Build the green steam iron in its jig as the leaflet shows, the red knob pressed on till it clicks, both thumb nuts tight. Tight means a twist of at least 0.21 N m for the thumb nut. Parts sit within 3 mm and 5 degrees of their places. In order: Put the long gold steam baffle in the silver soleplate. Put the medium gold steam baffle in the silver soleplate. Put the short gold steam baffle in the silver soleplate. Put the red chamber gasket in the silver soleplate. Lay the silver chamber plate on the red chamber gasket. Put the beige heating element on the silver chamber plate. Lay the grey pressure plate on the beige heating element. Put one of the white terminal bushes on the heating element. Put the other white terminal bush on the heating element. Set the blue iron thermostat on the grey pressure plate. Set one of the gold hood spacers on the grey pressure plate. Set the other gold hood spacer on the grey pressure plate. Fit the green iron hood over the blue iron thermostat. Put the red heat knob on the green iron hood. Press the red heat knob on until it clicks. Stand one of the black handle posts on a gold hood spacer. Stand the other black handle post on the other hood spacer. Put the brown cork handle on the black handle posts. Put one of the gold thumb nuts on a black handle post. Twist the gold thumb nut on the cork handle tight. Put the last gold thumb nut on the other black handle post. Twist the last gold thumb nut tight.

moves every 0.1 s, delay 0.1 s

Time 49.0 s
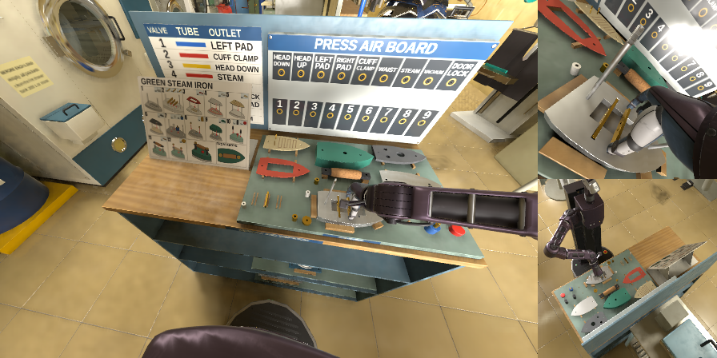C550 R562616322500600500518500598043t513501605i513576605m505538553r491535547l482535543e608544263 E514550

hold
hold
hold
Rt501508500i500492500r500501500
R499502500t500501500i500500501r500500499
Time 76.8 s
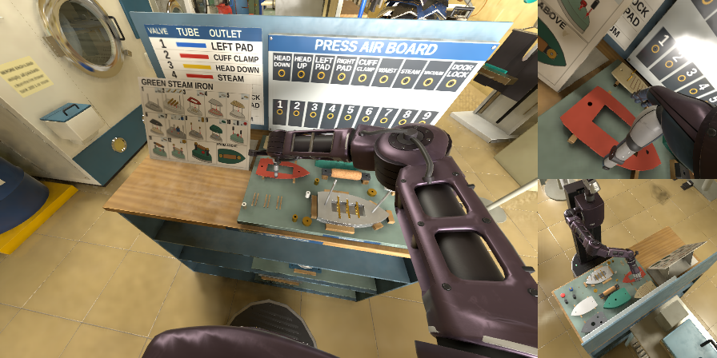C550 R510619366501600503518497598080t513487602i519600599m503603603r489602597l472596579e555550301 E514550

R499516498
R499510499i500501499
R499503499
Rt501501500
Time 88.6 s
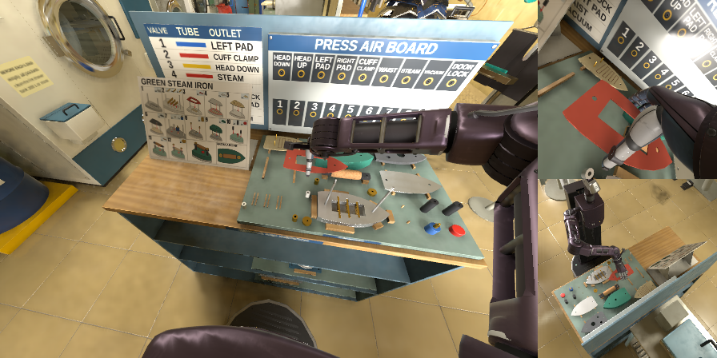C550 R537596349500600504520496598080t513486602i518593603m504590607r489589602l472596579e584531286 E514550

R543466475499499500500
R543466475499499500500
R542468475499498500500
R536479478
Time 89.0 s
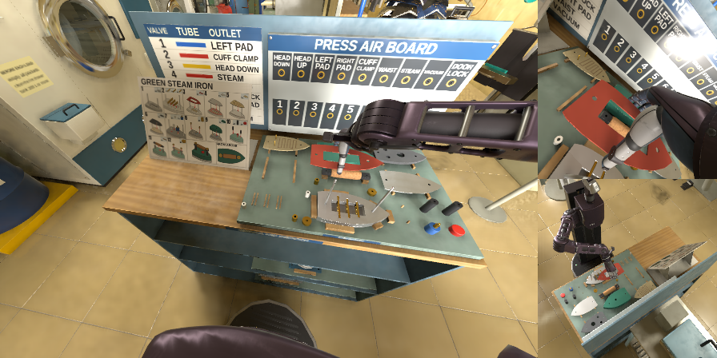C550 R554583340500600504518497598080t513486602i518593603m504590607r489589602l472596579e599526270 E514550

R529492483e520499470
R516504491
R506509497
R499508499
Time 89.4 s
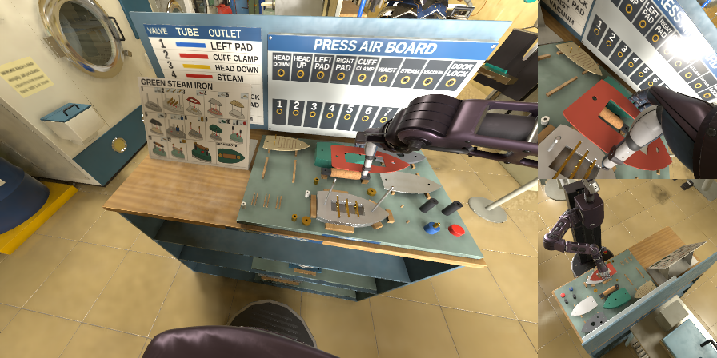C550 R562583336500600503517497598080t513486602i518593603m504590607r489589602l472596579e604526262 E514550

hold
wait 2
R499499500
hold
hold
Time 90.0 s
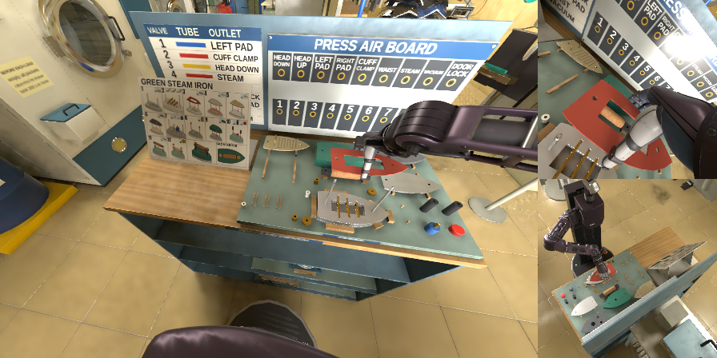C550 R562584336500600503517497598080t513486602i518593603m504590607r489589602l472596579e604527262 E514550

hold
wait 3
R497501490
R495502479
R494502470
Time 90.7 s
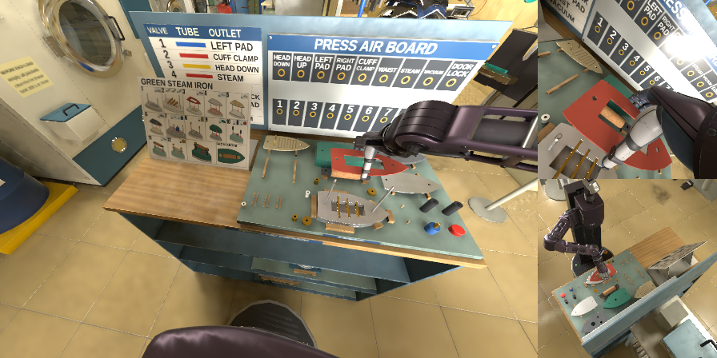C550 R562584334500600503517497598080t513486602i518593603m504590607r489589602l472596579e605527260 E514550

R493503468
R494506475
R495509484
R497508493
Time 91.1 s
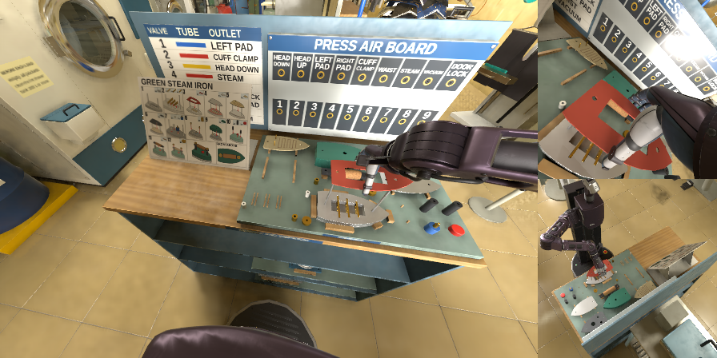C550 R560586323500600504517497598080t513486602i518593603m504590607r489589602l472596579e608529257 E514550

hold
hold
R499499499500499500500
hold
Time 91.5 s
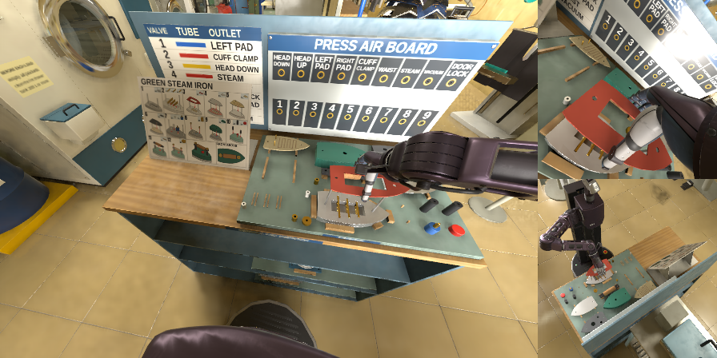C550 R559588322500600503517497598080t513486602i518593603m504590607r489589602l472596579e608529256 E514550

hold
hold
R499500500
R499500501499501500500
hold
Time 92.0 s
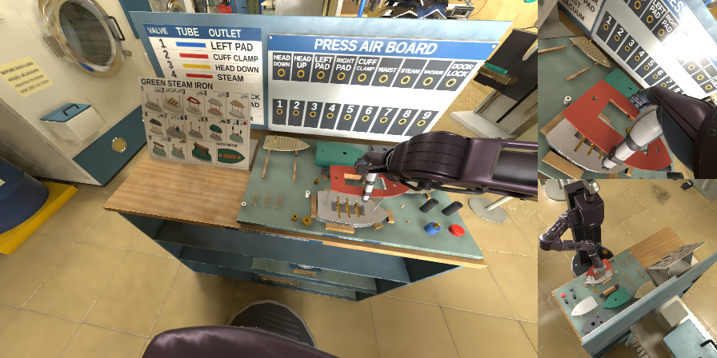C550 R560588322499600503517497599080t513486602i518593603m504590607r489589602l472596579e608529256 E514550

R499500500500500500500
hold
hold
hold
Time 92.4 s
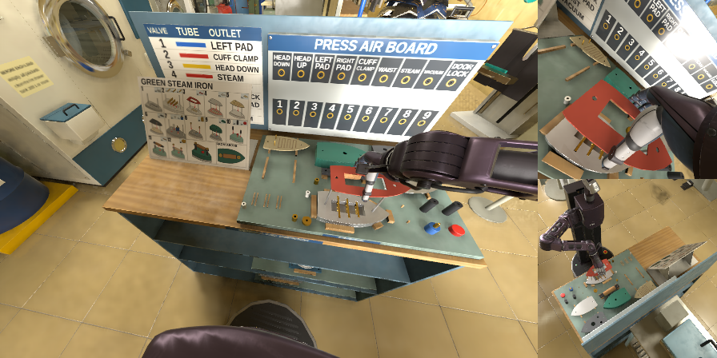C550 R560588322499600503517497599080t513486602i518593603m504590607r489589602l472596579e608530256 E514550

R498502500
R498505500
R499508500
R499508499
hold
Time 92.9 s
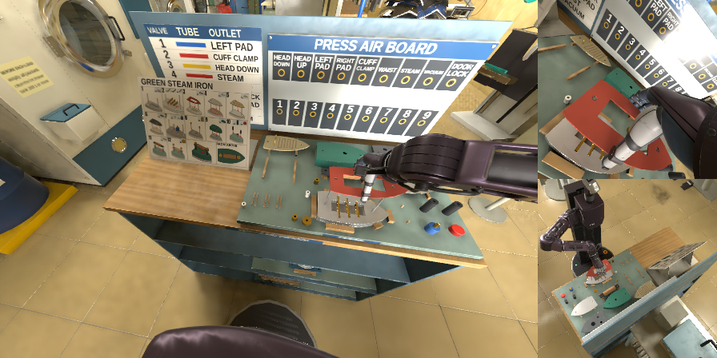C550 R560590322499600503517497599080t513486602i518593603m504590607r489589602l472596579e608531257 E514550

hold
hold
hold
R499500500
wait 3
R498512500
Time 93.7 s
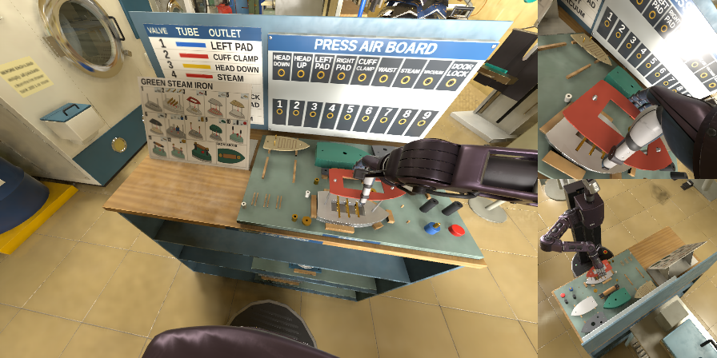C550 R560591322499600503517497599080t513486602i518593603m504590607r489589602l472596579e608531257 E514550

R498526500e500511507
R499539500e500518510
R499543500e501522510
R499543499t501506502e500525510
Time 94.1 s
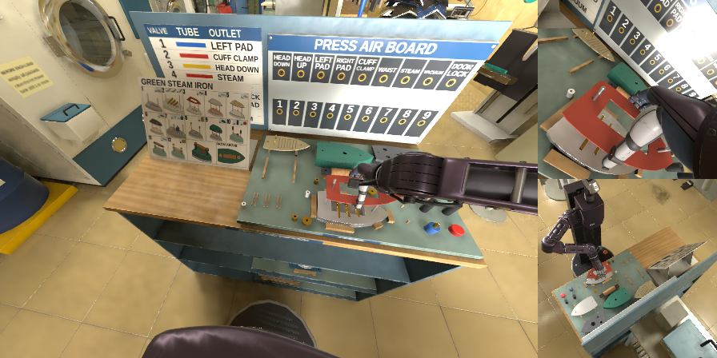C550 R560602322499600502517498599080t513486602i518593603m504590607r489589602l472596579e608537261 E514550

R499539499e499523509
R499529499i500498501
R499519500t499506502
Rt498506502
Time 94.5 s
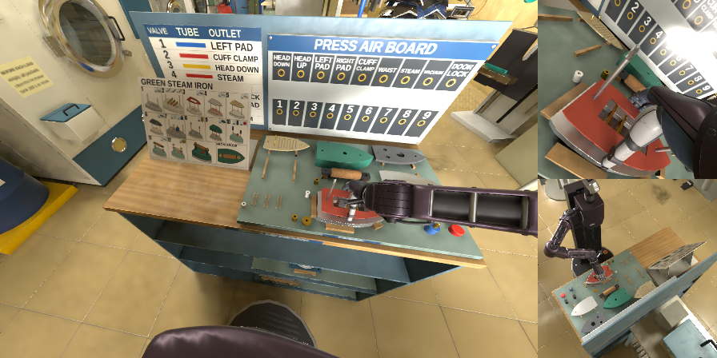C550 R560616322499600503517498599080t514486602i518593603m504590607r489589602l472596579e608545264 E514550

R499503499t497506502
Rt500506502m500498500
hold
Rt502506502
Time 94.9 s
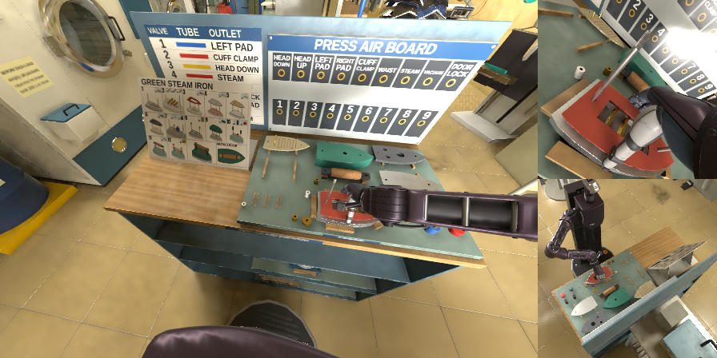C550 R560617322499600503517497599080t513486602i518592603m504590607r489589602l472596579e608545264 E514550

Rt500499500i501502499m500504499r499504499
Rt499500500
Rt498500500m500504499r499504499
Ri501504498m501504499r499504499
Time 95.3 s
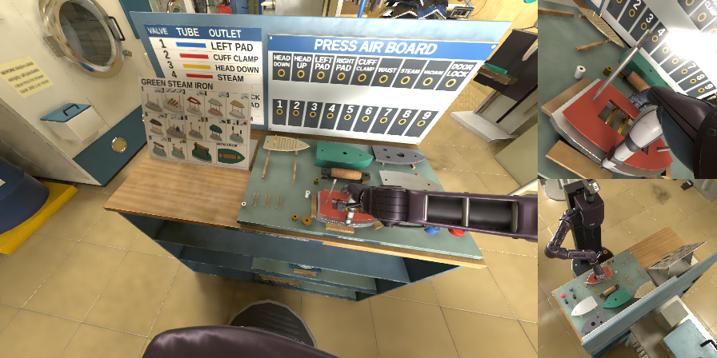C550 R560617322499600503517497599080t514485602i519594602m504593606r489592601l472596579e608545264 E514550

Ri500504498m501504499r500504499
Ri500504498m500504499r500504498
Rr500504498
Ri500502499m499502499r500504498
